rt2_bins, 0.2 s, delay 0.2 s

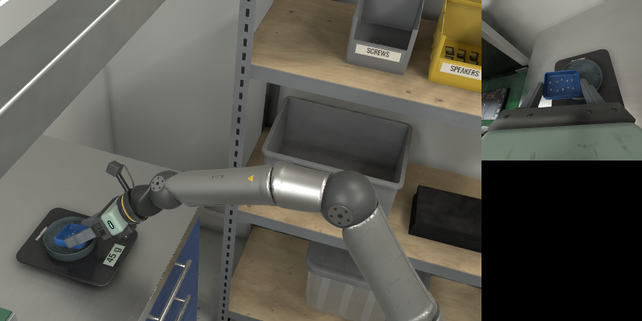R 775 -1 89, 77 28 -57, 9 -94 -34, 74. Camera 256 741 1065, 19 -73 -66, -95 -30 7

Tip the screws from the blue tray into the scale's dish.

0 130 129 130 151 137 111 104
